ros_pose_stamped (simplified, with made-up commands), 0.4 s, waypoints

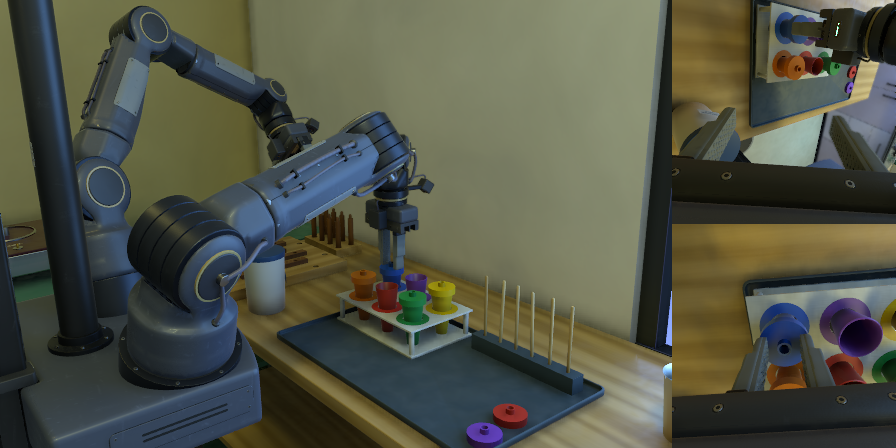R 606 66 915, 0 0 -100, 0 -100 0, 30. L 519 232 1059, 1 -65 -76, 0 -76 65, 91. Base. Camera -244 -947 1380, 55 78 -28, 81 -58 -4
right_pose: {position: {x: 0.6062, y: 0.0659, z: 0.9147}, orientation: {x: -1.000, y: 0.000, z: 0.000, w: 0.001}}
right_gripper: {position: 0.0301}
left_pose: {position: {x: 0.5188, y: 0.2316, z: 1.0590}, orientation: {x: 0.939, y: 0.002, z: 0.003, w: 0.344}}
left_gripper: {position: 0.0911}
base: {forward: 0.0000, left: 0.0000, turn_left: 0.000}

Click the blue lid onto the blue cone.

right_pose: {position: {x: 0.6026, y: 0.0533, z: 0.9339}, orientation: {x: -1.000, y: 0.000, z: -0.001, w: 0.002}}
right_gripper: {position: 0.0303}
left_pose: {position: {x: 0.5193, y: 0.2314, z: 1.0588}, orientation: {x: 0.939, y: 0.002, z: 0.003, w: 0.344}}
base: {forward: -0.0001, left: -0.0003, turn_left: 0.000}
